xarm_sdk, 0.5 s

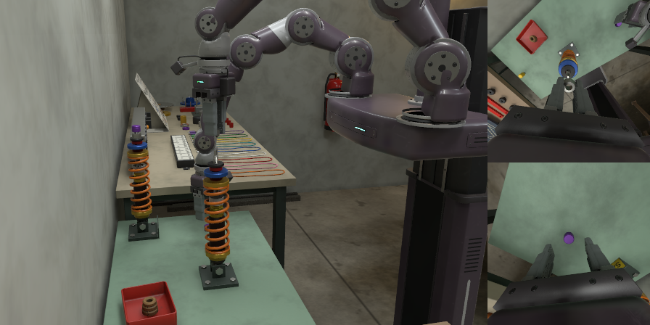R 457 -273 759, 0 0 -100, 70 71 0, 60. L 471 5 1072, 0 1 -100, -69 -72 -1, 21. Base. Camera 616 970 1274, -21 -94 -28, -98 21 0
right.set_servo_cartesian([457.3, -272.7, 759.3, -179.9, -0.1, 135.3])
right.set_gripper_position(541)
left.set_servo_cartesian([471.2, 5.3, 1071.9, -179.6, 0.2, -43.8])
left.set_gripper_position(191)
base.move(0.0, 0.0, 0.0)

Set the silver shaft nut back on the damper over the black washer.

right.set_servo_cartesian([457.2, -272.7, 759.2, -179.9, -0.1, 135.3])
left.set_servo_cartesian([471.0, 6.9, 1055.8, -179.6, 0.2, -43.9])
left.set_gripper_position(2)
